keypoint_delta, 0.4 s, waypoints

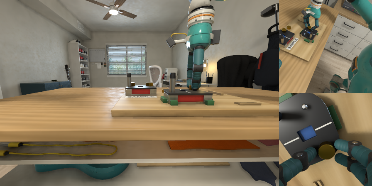R 155 25 310, 0 100 2, 37 -2 93, 26, tips 0 -22 146, 12 21 146, -12 21 147. L -222 -237 165, 88 46 12, 27 -27 -93, 126, tips 0 75 145, 12 -74 147, -12 -74 147. Base. Camera 86, 0 17 99, 100 0 0

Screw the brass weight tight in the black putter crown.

R500500501519500518481502478t500510497i500492498m500492498 L500500500
